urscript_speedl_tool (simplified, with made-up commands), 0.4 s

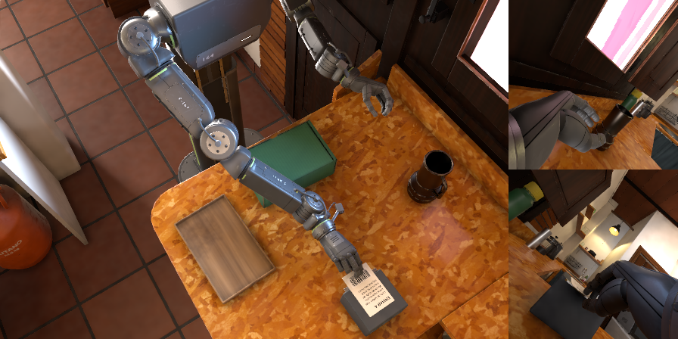R 201 1226 344, 41 64 -65, 34 -77 -54, 4, tips 13 29 105, 20 46 106, 5 46 106, -8 34 56, -18 32 50. L 297 1137 767, 19 25 -95, -98 1 -20, 20, tips 12 -23 105, 18 -56 105, 3 -55 105, -10 -56 102, -23 -58 91. Base. Camera 1307, -4 89 46, 100 5 0

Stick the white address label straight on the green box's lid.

right: speedl(in_tool([0.000, 0.000, -0.001, 0.00, 0.00, 0.00]), a=5)
right: rq_move(255)
right: set_thumb([0.002, 0.015, -0.009])
right: set_index([-0.002, -0.001, -0.007])
right: set_middle([-0.002, 0.000, -0.006])
right: set_ring([0.000, 0.000, -0.009])
right: set_little([0.002, 0.000, -0.005])
left: speedl(in_tool([0.000, 0.000, -0.001, 0.00, 0.00, 0.00]), a=5)
left: rq_move(191)
left: set_thumb([0.000, 0.000, 0.000])
left: set_index([0.000, 0.000, 0.000])
left: set_middle([0.000, 0.000, 0.000])
left: set_ring([0.000, 0.000, 0.000])
left: set_little([0.000, 0.000, 0.000])
set_base([0.000, 0.000, 0.000])
